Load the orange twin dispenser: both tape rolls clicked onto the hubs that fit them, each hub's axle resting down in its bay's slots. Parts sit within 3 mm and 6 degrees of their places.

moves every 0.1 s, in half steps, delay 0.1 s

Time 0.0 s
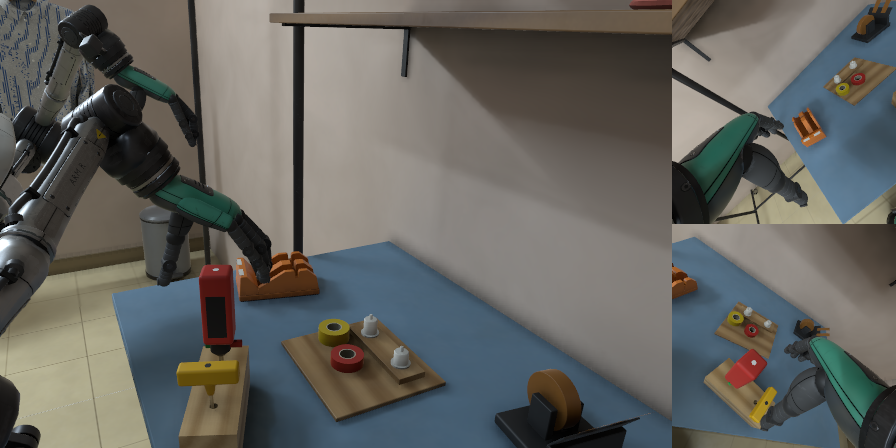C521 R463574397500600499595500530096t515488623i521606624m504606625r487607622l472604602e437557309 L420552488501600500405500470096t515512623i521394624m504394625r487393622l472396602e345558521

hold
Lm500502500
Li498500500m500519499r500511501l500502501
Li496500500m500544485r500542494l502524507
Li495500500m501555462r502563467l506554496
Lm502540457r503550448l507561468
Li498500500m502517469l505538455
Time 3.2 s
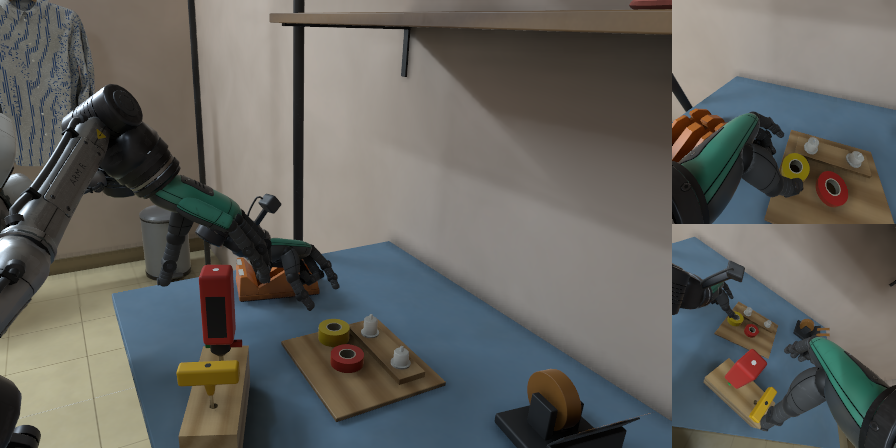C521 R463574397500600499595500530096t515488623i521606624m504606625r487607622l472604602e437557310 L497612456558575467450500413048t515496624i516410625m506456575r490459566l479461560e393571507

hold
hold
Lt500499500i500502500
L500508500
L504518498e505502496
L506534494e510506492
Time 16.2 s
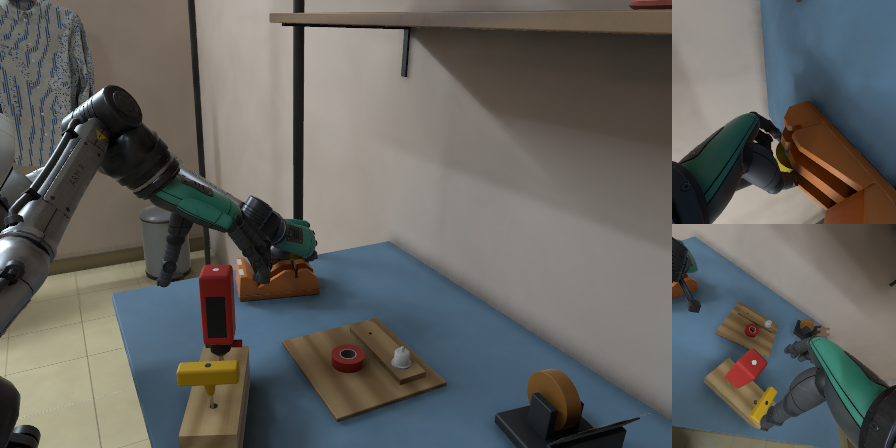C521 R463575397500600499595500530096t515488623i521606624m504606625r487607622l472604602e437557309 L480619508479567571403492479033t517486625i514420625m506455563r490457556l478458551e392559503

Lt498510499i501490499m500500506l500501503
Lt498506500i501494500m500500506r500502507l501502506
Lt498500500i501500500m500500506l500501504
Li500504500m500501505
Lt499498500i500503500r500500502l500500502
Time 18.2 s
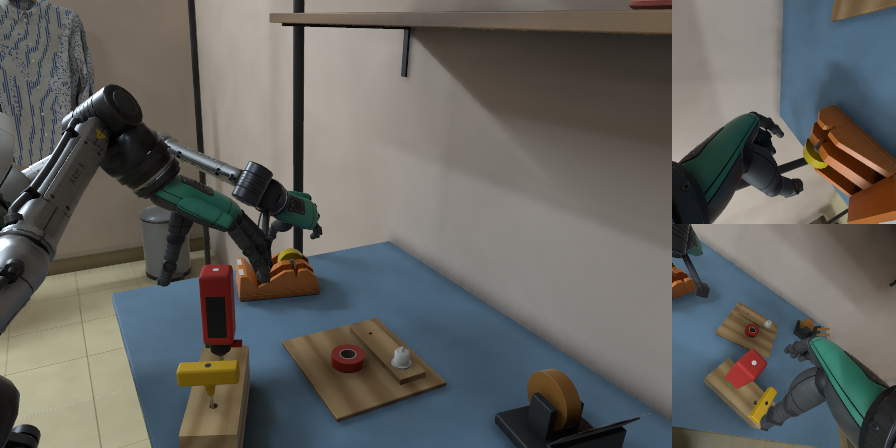C521 R463574397500600499595500530096t515488623i521606624m504606625r487607622l472604602e437556309 L481603503480572567403494477049t515497624i515410625m506456574r490460566l479461560e391553502

L523494437459484476500e506506497
L523502433455484474500e507510500
L521500433454482471500
L521502433453482473500
L521502433455484474500
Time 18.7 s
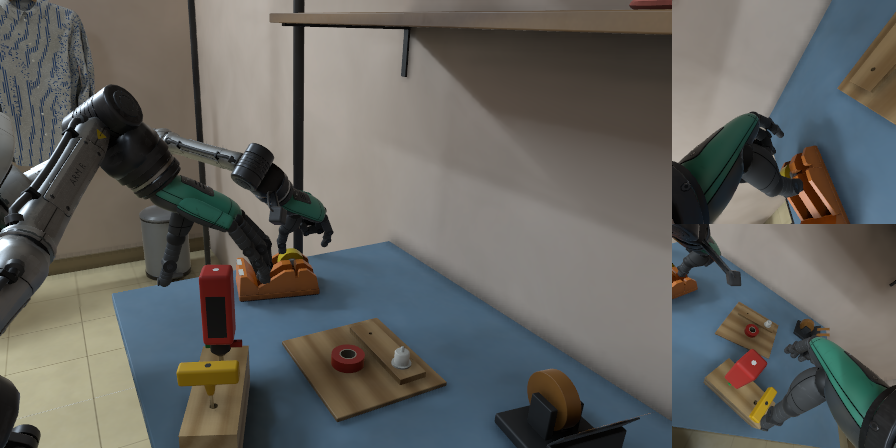C521 R463575397500600499595500530096t515488623i521606624m504606625r487607622l472604602e437556309 L488602485493594532407505463049t515497624i515410625m506456574r490460566l479461560e393554501

L521504433455484474500
L521504433453482473500e500516507
L521504433453482473500e503516506
L519506432456484472500e504520505
L518508434456484472500e504520505
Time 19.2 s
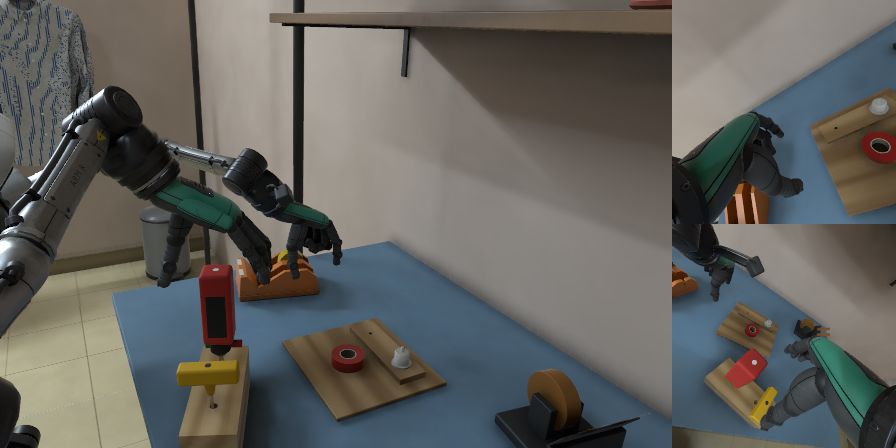C521 R463575397500600499595500530096t515488623i521606624m504606625r487607622l472604602e437557309 L495604465516598491417508445049t515497624i515410625m506456574r490460566l479461560e394559503

L518520434457484475500e511528502
L521526433460486477500e516530496
L520534435467488481500e522534490
L519534439471488483500e521530487
L513532450478492487500
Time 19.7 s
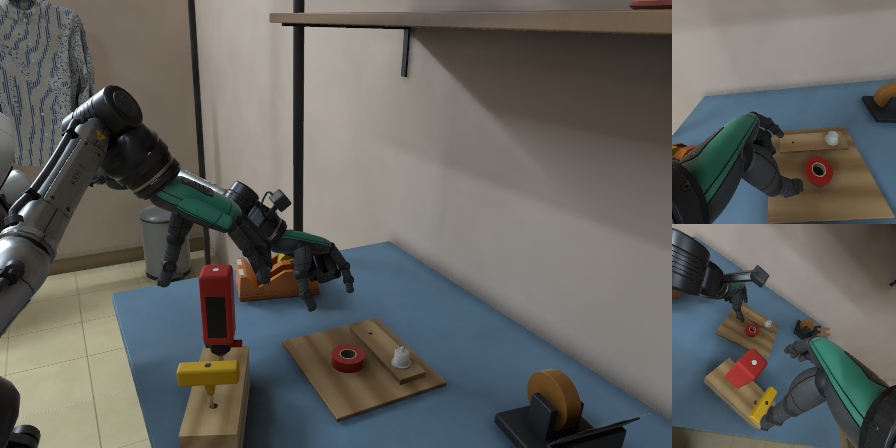C521 R463575397500600499595500530096t515488623i521606624m504606625r487607622l472604602e437557309 L502608446540583461427503432049t515497624i515410625m506456574r490460566l479461560e397567502

L508524467484494491500
L505512484491496495500
L501504494
hold
hold
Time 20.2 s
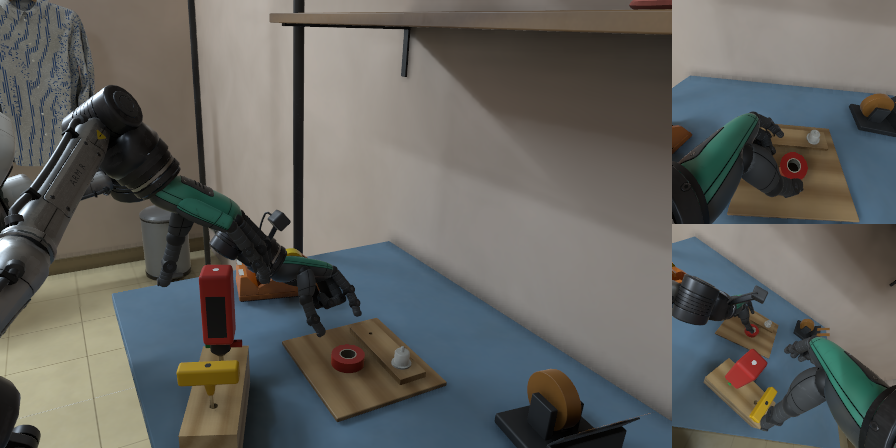C521 R463575397500600499595500530096t515488623i521606624m504606625r487607622l472604602e437557309 L504614438548574453431500428049t515497624i515410625m506456574r490460566l479461560e401571500

L501506498t500498500i500503500
L504514498t500491500i500510500m500500498r500500499l500500499
L506528494t500497500i500504500m500501500r500501500l501500500
L507538492t500501500i500498500m500500501
L510542492501500498500m500500501r500500501l500500501
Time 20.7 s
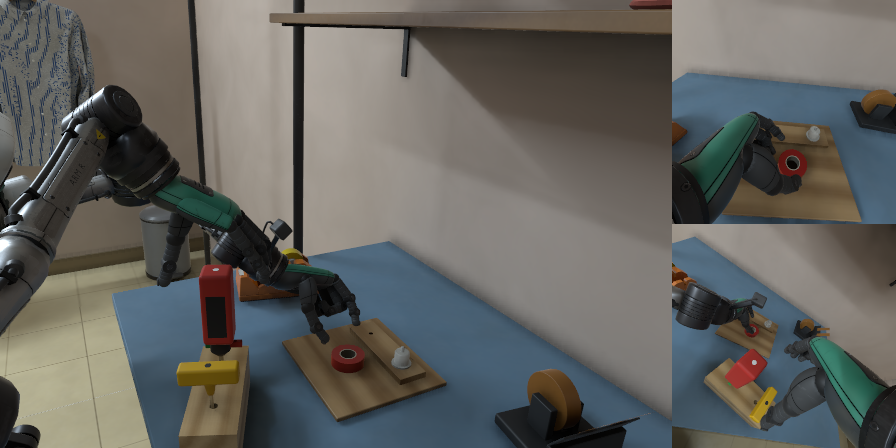C521 R463575397500600499595500530096t515488623i521606624m504606625r487607622l472604602e437557309 L505618437548574453430500428040t515492624i515416625m506457574r490460566l479461559e402573499

L509542493e511516490
L505536496
L501526498t500498500i500503500
L500516500t500495500i500505500r500500499l500500499
L500508500t501484499i501516499m500500497r500500497l500500498
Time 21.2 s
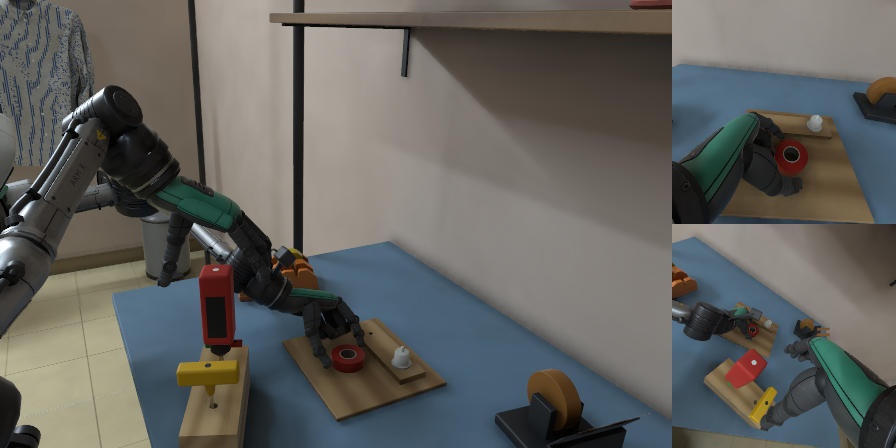C521 R463575397500600499595500530096t515488623i521606624m504606625r487607622l472604602e437557309 L507628436548574453430500428044t515494624i515413625m506457574r490460566l478461560e404578497

Lt500499500i500503500m499500500r499500500l501500500
Li500496500m500500501r500500501
Lt500495500i500506500r500500501
Lt501475496i502526495m501500498r500500498l500499498
Lt503460489i504540488m500500497r500500497l500500497
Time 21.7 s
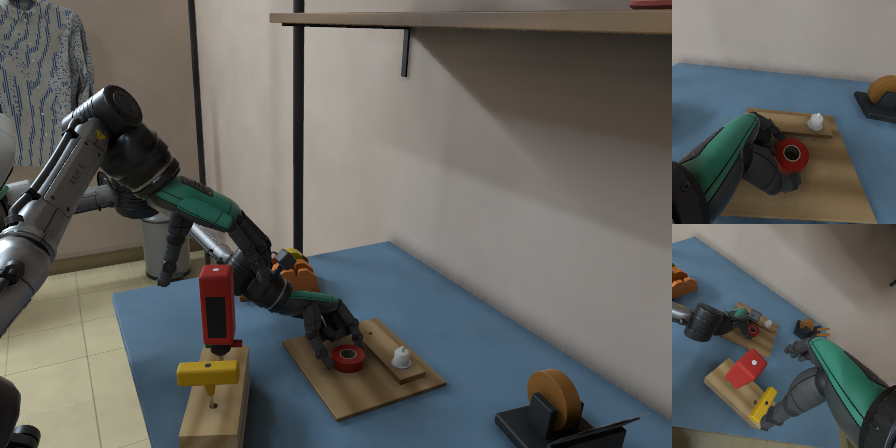C521 R463575397500600499595500530096t515488623i521606624m504606625r487607622l472604602e437557310 L507628436548574453430500428033t515487624i515422625m506457574r490460566l479461560e404579497

Lt504457486i506541485m500500497r500500497
Lt504456485i508542484m500500497r500500497l501500497
Lm500500497r500500497
Lm500500497r500500497l501499498
Lm500500497r500500497l500500498
hold
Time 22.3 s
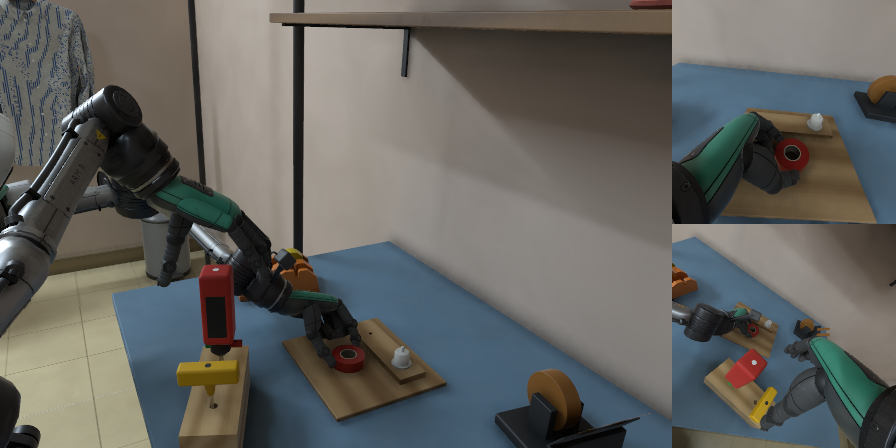C521 R463575397500600499595500530096t515488623i521606624m504606625r487607622l472604602e437557309 L507628436548574453430500428029t515484624i514423625m506456568r490460560l479460554e404579497

Lt503457485i508543483m500500497r500499497l500500498
L500494500
L502484501500502500500m500500497l500499498
L507466500500504500500
L513452498500508500500m500499498r499499499l500499499e499476497
L529444494500512500500e504472489
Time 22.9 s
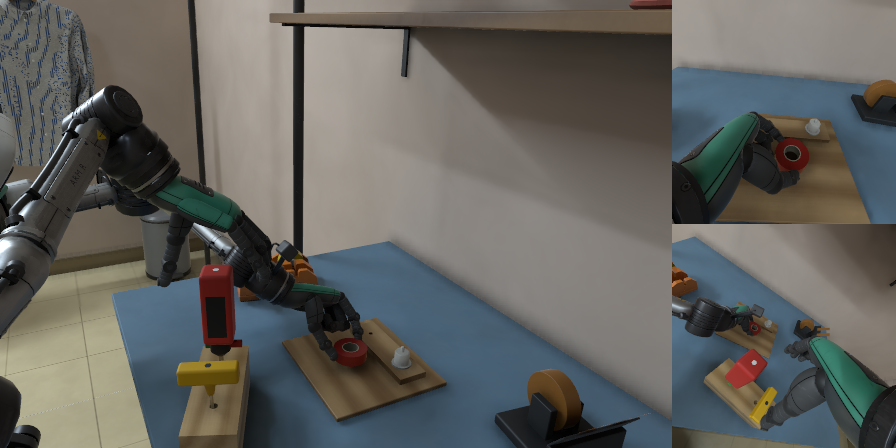C521 R463575397500600499595500530096t515488623i521606624m504606625r487607622l472604602e437557309 L508623436547574452429500430029t515484624i514423625m506456563r490459557l478459551e404577497

L547448495500516500500e513480478
L562464493501518498500t503457485r500498499l500499500e523492465
L570482492503516499500
L563498491502514501500
L553508492500510500500
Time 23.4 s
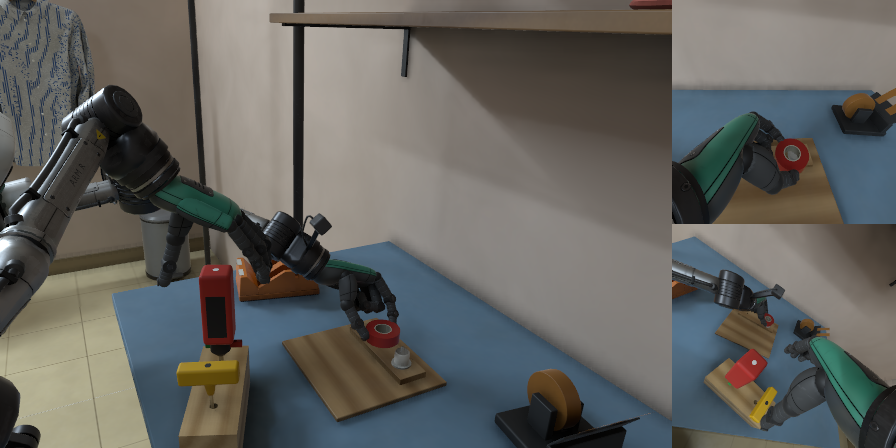C521 R463575397500600499595500530096t515488623i521606624m504606625r487607622l472604602e437557309 L523614434540575447419501441029t515484624i514423625m506455563r490457556l478458551e409573489

L535516495
L520518498501502498500
L507514500
L501510498
L500504500
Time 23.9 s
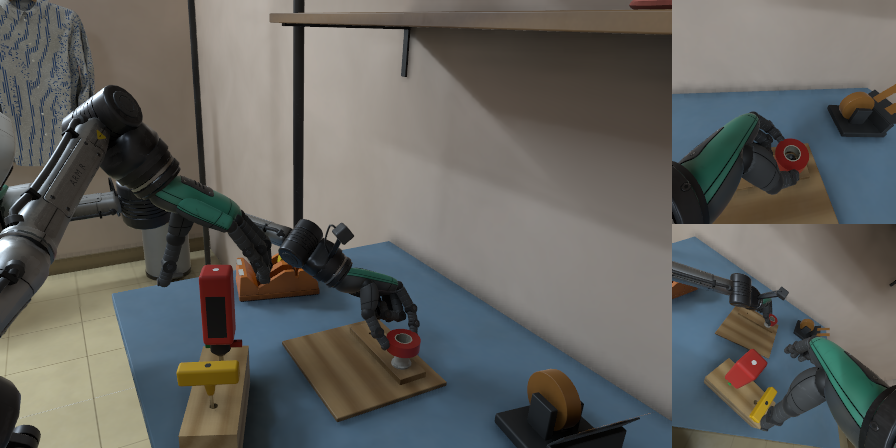C521 R463575397500600499595500530096t515488623i521606624m504606625r487607622l472604602e437557309 L529618433537575445417501444029t515484624i514423625m506455563r490457556l478458551e413578482

hold
hold
Lt502457485
hold
hold
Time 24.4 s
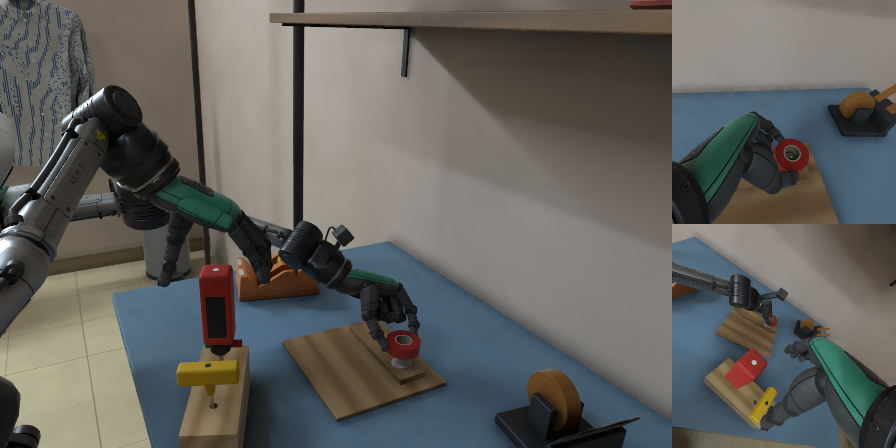C521 R463575397500600499595500530096t515488623i521606624m504606625r487607622l472604602e437557309 L529618433538575446417501444029t514484624i514423625m506455563r490457556l478458551e413578481

hold
hold
hold
L499498502496500500500
L499500502491500499500
L500504500491500499500
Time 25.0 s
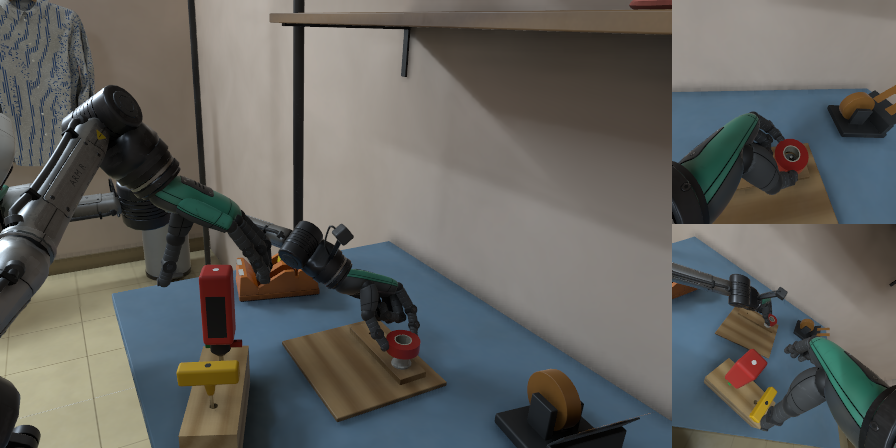C521 R463575397500600499595500530096t515488623i521606624m504606625r487607622l472604602e437557309 L529618433538574444417500444029t512484624i514423625m506455563r490457556l478458551e413579482

L498508499
L498510499
L500510500
L500510500
L500510500
